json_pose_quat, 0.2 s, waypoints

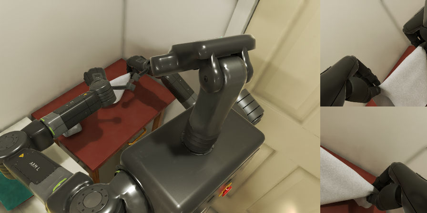R 542 -266 883, 30 1 -96, 96 2 30, 0, tips 14 37 125, 21 47 125, 4 47 126, -13 47 121, -27 49 109. L 525 -93 931, 37 -15 -92, -85 35 -40, 0, tips 15 -39 125, 21 -52 126, 4 -49 127, -13 -47 122, -28 -49 110. Base. Camera -116 290 1699, 41 -51 -76, -66 -74 14
{"right": {"position": [0.542, -0.266, 0.883], "rotation": [0.104, 0.691, 0.707, 0.107], "gripper": 0.000, "thumb": [0.014, 0.037, 0.125], "index": [0.021, 0.047, 0.125], "middle": [0.004, 0.047, 0.126], "ring": [-0.013, 0.047, 0.121], "little": [-0.027, 0.049, 0.109]}, "left": {"position": [0.525, -0.093, 0.931], "rotation": [0.114, -0.545, 0.813, -0.171], "gripper": 0.000, "thumb": [0.015, -0.039, 0.125], "index": [0.021, -0.052, 0.126], "middle": [0.004, -0.049, 0.127], "ring": [-0.013, -0.047, 0.122], "little": [-0.028, -0.049, 0.110]}, "base": [0.000, 0.000, 0.000]}

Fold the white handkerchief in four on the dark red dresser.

{"right": {"position": [0.557, -0.270, 0.910], "rotation": [0.134, 0.669, 0.716, 0.144], "thumb": [0.016, 0.058, 0.117], "index": [0.020, 0.040, 0.121], "middle": [0.005, 0.042, 0.123]}, "left": {"position": [0.524, -0.093, 0.931], "rotation": [0.114, -0.545, 0.813, -0.172], "thumb": [0.017, -0.060, 0.117], "index": [0.020, -0.040, 0.121], "middle": [0.005, -0.042, 0.123]}}
